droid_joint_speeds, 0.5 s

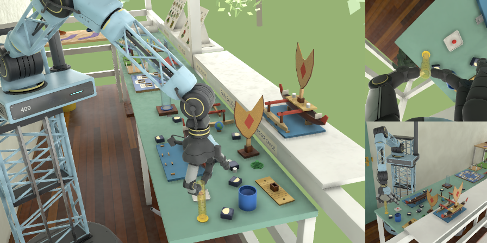R joints -1 54 20 84 -23 46 -78, 807 186 127, 0 0 -100, -30 96 0, 21, tips 0 -25 158, 30 120 161, 0 19 159, -30 120 161. Torso joints 686. Camera 1463 -458 781, -67 60 -43, 69 73 -6

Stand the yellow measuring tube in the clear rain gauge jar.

[0.03, -0.14, 0.06, 0.03, 0.03, 0.11, -0.06, 0.97, 0.000, 0.003, 0.001, 0.000, -0.025, 0.016, 0.000, -0.003, 0.002, 0.000, -0.025, 0.016, 0.000]
